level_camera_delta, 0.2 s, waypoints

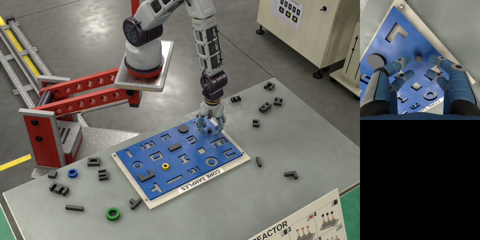R 141 1395 1408, 0 100 1, 98 0 -22, 36, tips 19 -26 147, 18 26 147, -18 22 146, -18 -22 146. Base. Camera 1443, 1 69 72, 100 -1 0

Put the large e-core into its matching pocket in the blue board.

R528487519500507500517t500491500i500508500m500512501r500487501 B500500500
